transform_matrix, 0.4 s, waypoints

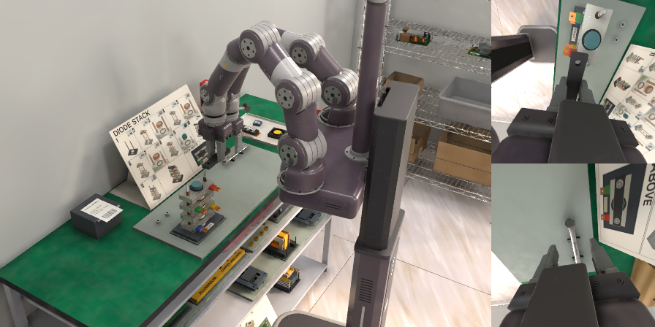R 475 -256 78, 0 0 -100, 98 -19 0, 63. L 374 68 255, -1 0 -100, 99 -17 -1, 26. Base. Camera -354 1568 1324, 32 -77 -55, -92 -39 0
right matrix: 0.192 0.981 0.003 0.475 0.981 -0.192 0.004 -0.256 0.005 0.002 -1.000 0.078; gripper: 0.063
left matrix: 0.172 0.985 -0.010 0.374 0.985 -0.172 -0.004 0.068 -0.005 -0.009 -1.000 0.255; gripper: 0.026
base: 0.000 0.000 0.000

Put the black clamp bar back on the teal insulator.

right matrix: 0.192 0.981 0.003 0.475 0.981 -0.192 0.004 -0.256 0.004 0.002 -1.000 0.078
left matrix: 0.180 0.984 -0.003 0.403 0.984 -0.180 -0.001 0.117 -0.002 -0.002 -1.000 0.257; gripper: 0.000
base: 0.001 0.000 0.001
